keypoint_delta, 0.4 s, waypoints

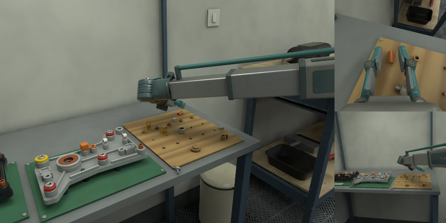R 41 408 1060, 51 50 70, 81 0 -59, 31. Base. Camera 464, -1 38 92, 100 1 0

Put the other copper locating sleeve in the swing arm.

R500538501502499500502499499 B500500500
